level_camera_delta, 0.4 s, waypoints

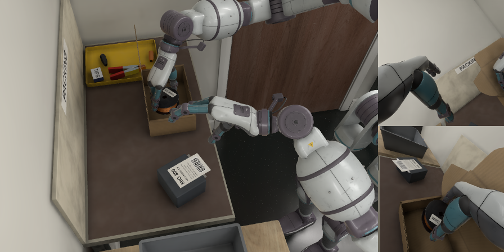R -92 971 858, 0 100 0, -58 0 -82, 64, tips 22 0 155, 22 113 157, 9 55 78. L 13 779 583, -71 71 6, 70 71 -7, 119, tips 22 14 152, 30 -130 154, 6 -130 154. Base. Camera 1888, 0 80 60, 100 0 0

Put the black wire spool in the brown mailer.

R501567501500500500485t501531502i502470500m500500500 L500500500 B500500500
